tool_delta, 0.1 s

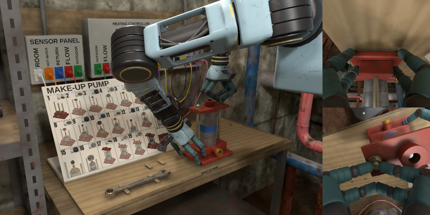R 200 267 980, 0 100 0, -94 0 -33, 7, tips 19 -12 108, 19 11 109, -19 4 106, -19 -5 106. L 104 422 890, 44 84 32, -59 0 81, 73, tips 19 45 131, 19 -45 131, -19 -38 132, -19 37 133. Base. Camera 464, 0 28 96, 100 0 0

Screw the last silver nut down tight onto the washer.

R501495501500500530493t500516485i500477476m500482480r500518480 L500500501500500500501t500500500i500500500m500519498r500481497 B500500500
